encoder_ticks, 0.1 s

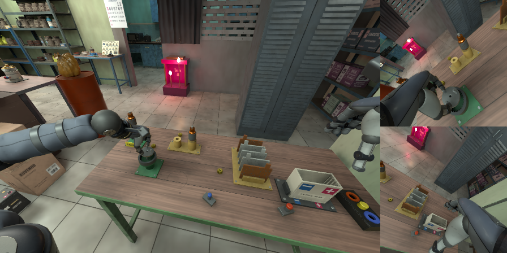R joints 116 56 -75 121 88 -98 64, 450 -206 338, 0 0 -100, 100 0 0, 96, tips 15 -12 123, 21 106 124, 4 106 125, -13 107 122, -28 104 102. L joints 75 86 -72 129 63 -67 51, 459 352 129, 0 0 -100, -100 -6 0, 22, tips 15 -22 124, 15 -72 125, 6 -45 63, -10 -42 56, -22 -41 51. Torso joints 596. Camera 133 30 543, 76 28 -59, 34 -94 0
3367,2687,1191,3424,3044,935,2776,96,15,-12,123,21,106,124,4,106,125,-13,107,122,-28,104,102,2896,3030,1225,3512,2759,1283,2626,22,15,-22,124,15,-72,125,6,-45,63,-10,-42,56,-22,-41,51,596

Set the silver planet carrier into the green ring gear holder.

3367,2687,1191,3425,3044,935,2776,96,15,-12,123,21,106,124,4,106,125,-13,107,122,-28,104,102,2886,3041,1219,3509,2754,1301,2620,7,16,-42,119,17,-53,120,6,-45,63,-10,-43,56,-21,-41,51,596
